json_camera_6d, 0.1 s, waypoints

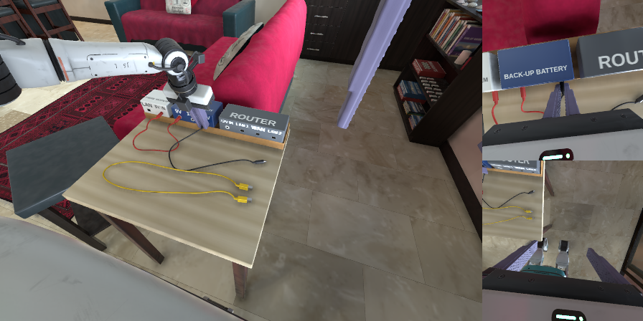R 184 -34 209, 0 66 75, 93 28 -24, 128. L -130 -125 679, 10 41 91, 95 24 -21, 10. Base. Camera 480, 0 -66 -75
{"right": {"position": [0.184, -0.034, 0.209], "rotation": [0.367, -0.695, 0.618, 0.930, 0.276, -0.243], "gripper": 0.128}, "left": {"position": [-0.130, -0.125, 0.679], "rotation": [0.309, -0.879, 0.363, 0.946, 0.244, -0.214], "gripper": 0.010}, "base": [0.000, 0.000, 0.000]}

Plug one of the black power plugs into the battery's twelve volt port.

{"right": {"position": [0.184, -0.034, 0.209], "rotation": [0.367, -0.695, 0.618, 0.930, 0.275, -0.243], "gripper": 0.128}, "left": {"position": [-0.131, -0.124, 0.678], "rotation": [0.309, -0.877, 0.368, 0.946, 0.244, -0.213], "gripper": 0.030}, "base": [0.000, 0.000, 0.001]}
